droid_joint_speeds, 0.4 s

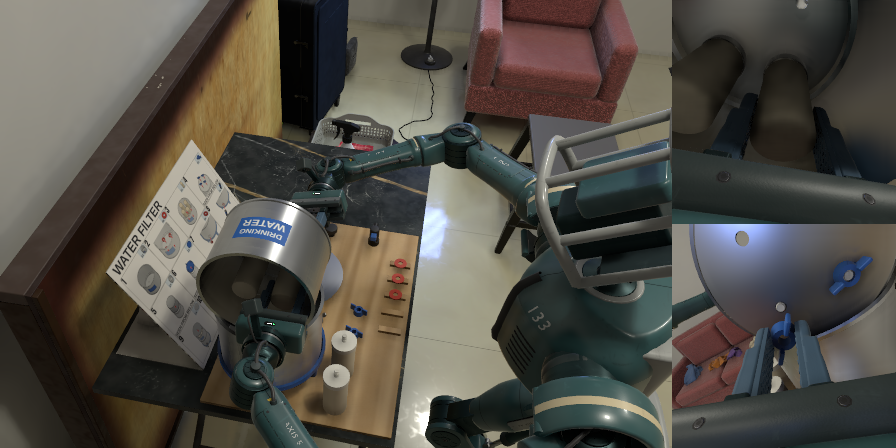R joints 83 53 -92 79 3 63 -84, 531 -143 1002, 2 100 3, 96 -1 -28, 20. L joints 79 38 -79 83 -21 47 -79, 532 7 1010, 0 -99 -12, -100 -1 1, 46. Torso joints 295. Base. Camera 333 682 1836, 12 -72 -69, -98 -20 3

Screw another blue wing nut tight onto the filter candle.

[0.01, -0.01, 0.00, -0.02, -0.02, 0.02, 0.03, 1.00, 0.00, -0.03, 0.00, 0.00, -0.01, -0.03, 0.01, 0.67, 0.000, 0.000, 0.000, 0.000]
